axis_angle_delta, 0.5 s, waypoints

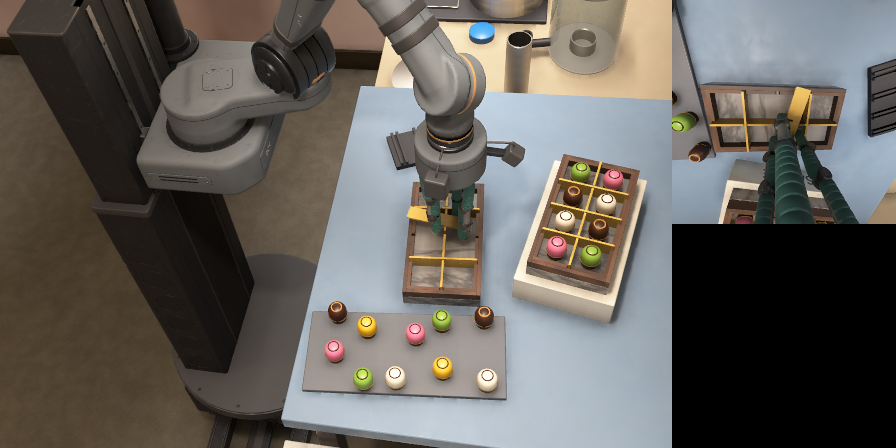R 476 -119 903, 0 0 -100, -75 66 0, 33. Base. Camera 571 -888 1947, -21 57 -80, 97 19 -12

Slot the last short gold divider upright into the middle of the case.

position: 0.0 0.0 2.3; rotation: -0.02 -0.03 1.00 6.9; gripper: 3.0
base: 0.0 0.0 0.0
